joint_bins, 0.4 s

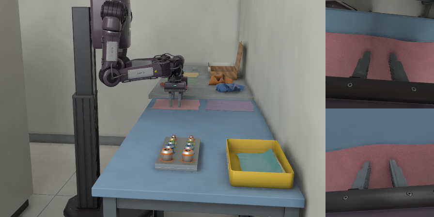R joints -8 1 -21 107 -16 -99 -46, 374 -78 19, 0 -1 -100, -99 13 0, 34. L joints -4 4 -25 104 14 -99 -86, 397 101 20, 0 0 -100, 99 -13 0, 34. Torso joints 844. Base. Camera 266 -2152 493, 2 97 -23, 100 -2 0

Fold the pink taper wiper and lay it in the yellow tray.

128 129 128 124 128 133 129 79 127 127 129 123 127 133 128 79 128 128 128 128
